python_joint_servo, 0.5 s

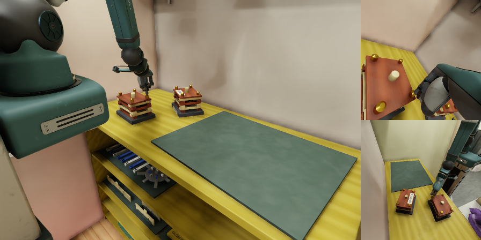R joints -23 43 120 -29 1, 554 225 130, 15 7 -99, 91 37 17, 0, tips 21 44 81, 18 45 123, 6 43 75. Torso joints 756. Base. Camera -106 -461 424, 72 55 -42, 60 -80 -1
arm.servo_j([-0.400, 0.748, 2.093, -0.510, 0.012])
arm.gripper.move(0.000)
arm.move_thumb(0.021, 0.044, 0.081)
arm.move_index(0.018, 0.045, 0.123)
arm.move_middle(0.006, 0.043, 0.075)
torso.move(0.756)
base.move(0.000, 0.000, 0.000)

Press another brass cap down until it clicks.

arm.servo_j([-0.443, 0.705, 2.040, -0.390, 0.005])
arm.move_thumb(0.022, 0.044, 0.080)
arm.move_index(0.017, 0.049, 0.124)
arm.move_middle(0.006, 0.044, 0.075)
base.move(0.000, 0.000, 0.001)
